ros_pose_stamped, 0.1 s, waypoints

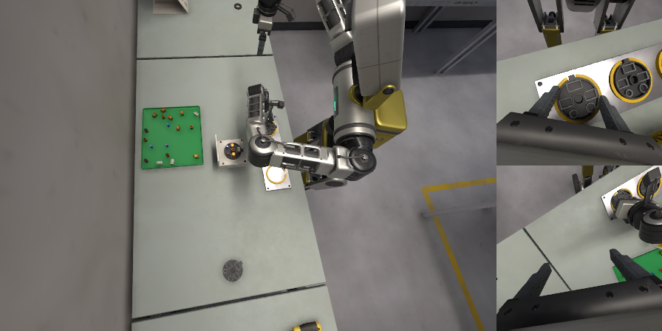R 392 -248 299, 0 0 -100, 0 100 0, 110. L 297 -38 34, -41 11 -91, 26 97 0, 74. Base. Camera 423 519 953, -6 -35 -93, -99 -12 10
right_pose: {position: {x: 0.3920, y: -0.2477, z: 0.2989}, orientation: {x: 0.001, y: 1.000, z: 0.001, w: 0.000}}
right_gripper: {position: 0.1100}
left_pose: {position: {x: 0.2970, y: -0.0381, z: 0.0344}, orientation: {x: -0.127, y: -0.968, z: -0.029, w: 0.216}}
left_gripper: {position: 0.0742}
base: {forward: 0.0000, left: 0.0000, turn_left: 0.000}

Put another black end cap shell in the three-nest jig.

right_pose: {position: {x: 0.3921, y: -0.2477, z: 0.2989}, orientation: {x: 0.001, y: 1.000, z: 0.001, w: 0.000}}
left_pose: {position: {x: 0.2970, y: -0.0381, z: 0.0311}, orientation: {x: -0.122, y: -0.969, z: -0.025, w: 0.215}}
left_gripper: {position: 0.0642}
base: {forward: -0.0002, left: 0.0000, turn_left: 0.000}
